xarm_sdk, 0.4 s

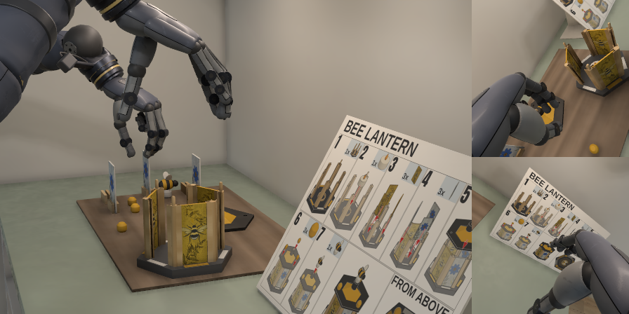R 554 -279 314, 0 0 -100, 100 0 0, 96, tips 15 -12 123, 21 106 124, 4 106 125, -13 107 122, -28 104 102. L 575 184 167, 3 -5 -100, -85 52 -6, 20, tips 14 -29 125, 24 -64 125, 6 -64 125, -10 -40 66, -21 -39 60. Camera 386 -1223 470, 25 94 -22, 97 -26 -1
right.set_servo_cartesian([554.3, -279.4, 314.4, -180.0, 0.0, 90.0])
right.set_gripper_position(850)
right.move_thumb(14.9, -12.0, 123.1)
right.move_index(21.1, 105.6, 124.2)
right.move_middle(3.9, 106.3, 125.3)
right.move_ring(-12.5, 106.7, 121.6)
right.move_little(-28.2, 104.3, 102.2)
left.set_servo_cartesian([574.6, 183.8, 166.7, -176.8, -1.5, -121.5])
left.set_gripper_position(179)
left.move_thumb(14.5, -29.0, 124.7)
left.move_index(23.8, -64.1, 125.5)
left.move_middle(6.3, -64.2, 125.2)
left.move_ring(-9.6, -40.2, 65.7)
left.move_little(-21.4, -38.6, 59.6)

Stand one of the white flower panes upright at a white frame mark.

right.set_servo_cartesian([554.3, -279.4, 314.2, -180.0, 0.0, 90.0])
left.set_servo_cartesian([554.7, 267.9, 161.9, -178.6, -0.9, -103.7])
left.set_gripper_position(177)
left.move_thumb(14.6, -29.1, 124.8)
left.move_index(23.8, -64.2, 125.5)
left.move_middle(6.2, -63.7, 125.2)
left.move_ring(-9.7, -40.1, 65.6)
left.move_little(-21.2, -38.6, 59.7)
